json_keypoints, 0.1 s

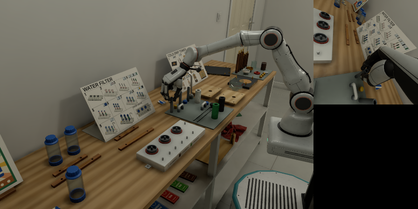R 747 68 879, 0 0 -100, 78 62 0, 9, tips 22 51 176, 33 82 178, 9 80 177, -14 57 87, -30 57 78. Base. Camera 296 1364 1517, 35 -83 -44, -92 -39 0
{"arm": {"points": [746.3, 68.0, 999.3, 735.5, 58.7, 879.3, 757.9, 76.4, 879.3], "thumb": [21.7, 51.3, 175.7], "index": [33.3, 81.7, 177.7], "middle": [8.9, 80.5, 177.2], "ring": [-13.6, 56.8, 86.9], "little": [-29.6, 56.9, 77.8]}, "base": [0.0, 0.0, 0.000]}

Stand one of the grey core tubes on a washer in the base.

{"arm": {"points": [746.3, 68.0, 999.2, 738.8, 61.3, 879.3, 754.5, 73.7, 879.2], "thumb": [22.3, 59.0, 173.5], "index": [32.4, 78.0, 175.8], "middle": [8.7, 76.8, 175.7], "ring": [-14.6, 57.8, 82.9], "little": [-29.6, 57.9, 74.9]}}
